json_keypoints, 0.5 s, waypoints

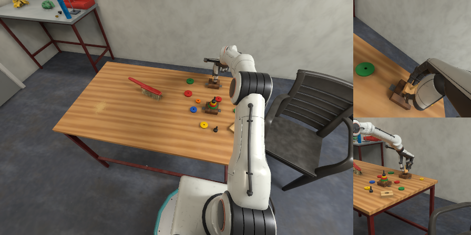R 908 71 73, 0 0 -100, 100 1 0, 31, tips 22 39 176, 33 92 178, 9 91 178, -14 60 80, -31 59 72. Base. Head 12 54. Camera 14 171 772, 57 12 -81, 20 -98 0
{"arm": {"points": [907.5, 71.7, 193.0, 882.4, 71.1, 72.9, 933.4, 71.4, 73.1], "thumb": [21.7, 39.2, 176.3], "index": [33.4, 91.9, 177.5], "middle": [8.9, 91.1, 178.1], "ring": [-14.1, 60.3, 79.6], "little": [-31.1, 59.3, 72.1]}, "base": [0.0, 0.0, 0.000], "head": [0.203, 0.948]}

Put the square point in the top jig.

{"arm": {"points": [905.3, 70.1, 180.9, 887.5, 69.3, 60.9, 923.8, 69.8, 61.0], "thumb": [21.7, 54.2, 173.3], "index": [32.5, 85.2, 175.8], "middle": [8.8, 83.4, 175.1], "ring": [-14.3, 60.6, 79.3], "little": [-30.5, 59.3, 72.0]}, "base": [0.0, -0.1, 0.000]}
